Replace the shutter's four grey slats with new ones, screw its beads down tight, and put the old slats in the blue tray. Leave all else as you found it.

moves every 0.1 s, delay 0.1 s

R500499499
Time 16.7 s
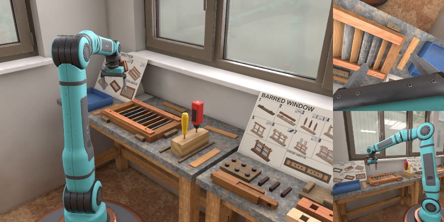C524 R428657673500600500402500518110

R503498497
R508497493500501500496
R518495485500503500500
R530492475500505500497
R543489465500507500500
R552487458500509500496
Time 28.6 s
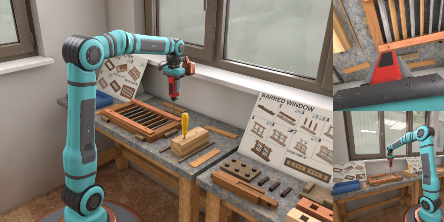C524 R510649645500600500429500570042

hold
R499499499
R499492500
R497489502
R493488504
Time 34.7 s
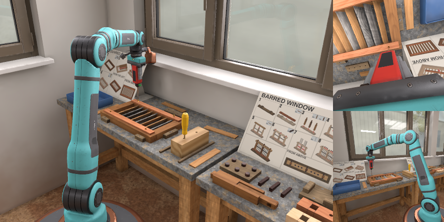C524 R458649698500600500429500570042

R500500499
R499493499
R497490497
R494489493
R490490489
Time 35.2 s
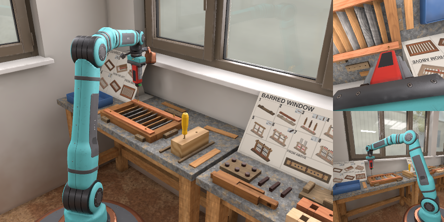C524 R458649698500600499429500570042

R486494485
R478496478
R468496468
R458496458
R449495450
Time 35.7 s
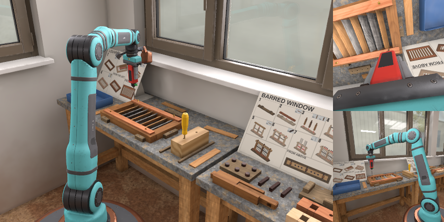C524 R451647692500600500429500570042

R445496446
R444496445
R449497448
R455498454
R468503467
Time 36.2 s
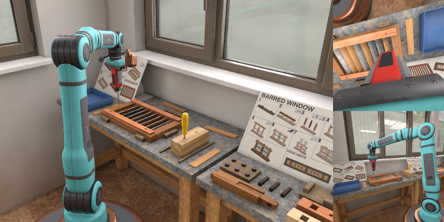C524 R430646671501600500429500570042

R480507480
R491507491
hold
hold
hold
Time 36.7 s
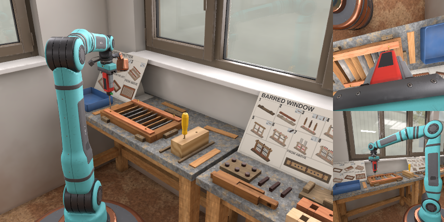C524 R422649663500600500429500570042

R500498499
hold
R500501499
R500505500
R500509500
R500511500
R500509500
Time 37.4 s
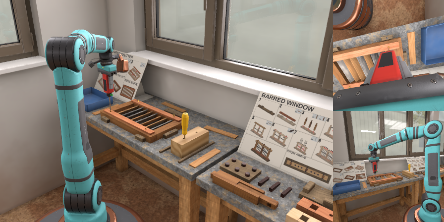C524 R422652663500600500429500570042

hold
hold
hold
hold
hold
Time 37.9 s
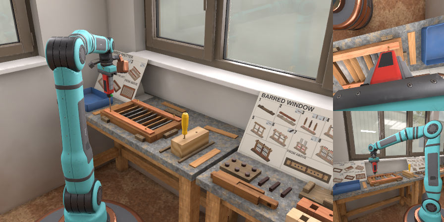C524 R422651663500600499429500570042

hold
hold
hold
R500506499
R500506499
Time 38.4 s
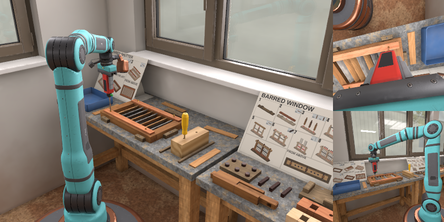C524 R422651663500600499429500570042

R500506499
R500506499
R500506499
R500506499
R500506499
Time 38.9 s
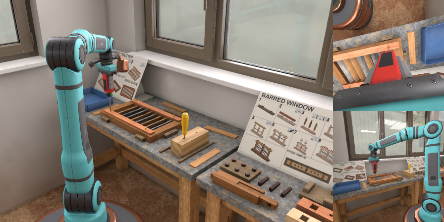C524 R422650663500600500429500570042

R500506499
hold
hold
R500507499
R500507499
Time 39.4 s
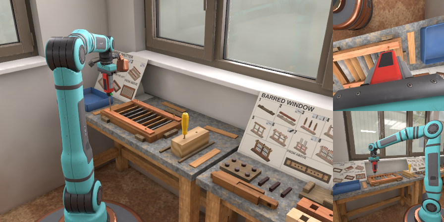C524 R422649663500600500429500570042

hold
hold
hold
hold
hold
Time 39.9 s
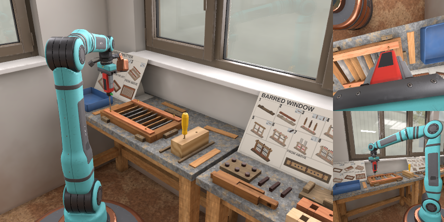C524 R422649663500600500429500570042

R500500499
R500492499
R502490496
R505488493
R509490489
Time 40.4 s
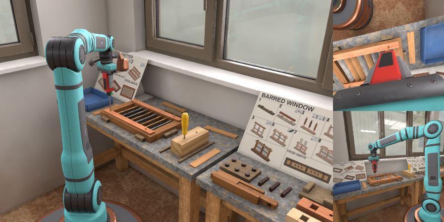C524 R422648663500600499429500570042

R513494486
R521497478
R531497468
R541496456
R548496449
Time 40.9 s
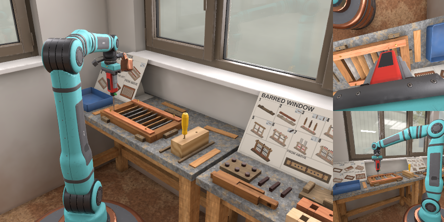C524 R430647655500600500429500570042

R552496444
R554497443
R555497443
R555497443
R555497443
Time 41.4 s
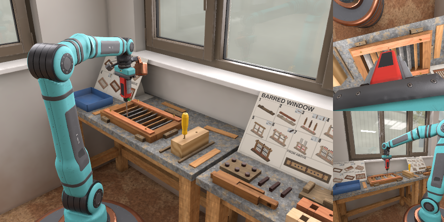C524 R451646633499600500429499570042

R553497443
R549497447
R543499453
R531504466
R519508479
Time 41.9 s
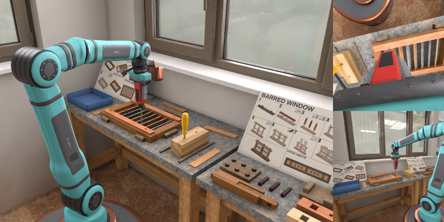C524 R471646613499600500429499570042

R509507490
hold
hold
hold
hold
R499503500
